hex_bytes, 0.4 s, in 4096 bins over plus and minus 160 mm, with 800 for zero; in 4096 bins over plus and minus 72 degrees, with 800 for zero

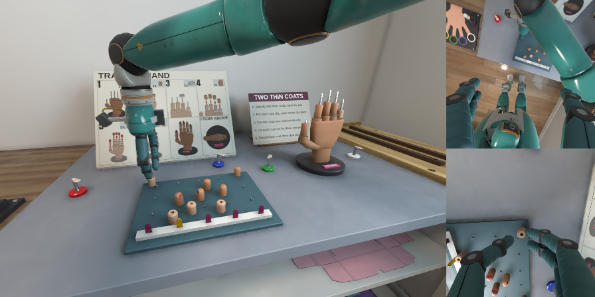R -171 206 391, -1 100 0, -23 0 97, 21, tips 0 -20 145, 12 18 146, -12 18 147. L -95 -142 228, 0 100 0, 88 0 47, 126, tips 0 75 145, 12 -74 147, -12 -74 147. Base. Head -28 22. Camera 263, 0 38 93, 100 0 0

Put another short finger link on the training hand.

7F88088E1800800800D8E8008198008007E58008007DE809800800800800800800000800800800800800800800800800800800800800800
